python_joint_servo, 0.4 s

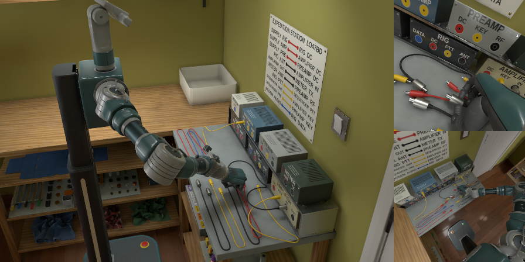R joints 67 69 -106 111 14 -31 95, 501 -223 24, 10 25 -96, 99 -2 10, 3, tips 18 34 106, 18 60 108, 6 44 66, -9 40 59, -21 40 53. Torso joints 730. Base. Camera 72 -1411 1031, 19 84 -51, 97 -23 -1
arm.servo_j([1.169, 1.202, -1.848, 1.936, 0.237, -0.535, 1.654])
arm.gripper.move(0.003)
arm.move_thumb(0.018, 0.034, 0.106)
arm.move_index(0.018, 0.060, 0.108)
arm.move_middle(0.006, 0.044, 0.066)
arm.move_ring(-0.009, 0.040, 0.059)
arm.move_little(-0.021, 0.040, 0.053)
torso.move(0.730)
base.move(0.000, 0.000, 0.000)

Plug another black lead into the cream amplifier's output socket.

arm.servo_j([1.172, 1.205, -1.847, 1.936, 0.249, -0.540, 1.656])
arm.gripper.move(0.000)
arm.move_thumb(0.020, 0.055, 0.093)
arm.move_index(0.023, 0.038, 0.094)
arm.move_middle(0.006, 0.045, 0.063)
arm.move_ring(-0.010, 0.042, 0.057)
arm.move_little(-0.021, 0.041, 0.051)
